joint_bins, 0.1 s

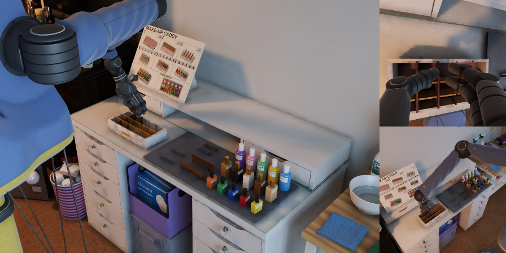R joints 90 -8 -126 75 -72 -4 -83, 784 111 97, 18 -30 -94, -23 -94 26, 15, tips 0 -19 176, 15 19 178, -15 17 178. Torso joints 829. Base. Camera -639 -1132 1136, 71 48 -51, 55 -83 -1

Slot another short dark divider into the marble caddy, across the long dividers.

128 130 131 127 125 131 136 23 128 128 128 128 128 128 128 128 128 128 128 128 128
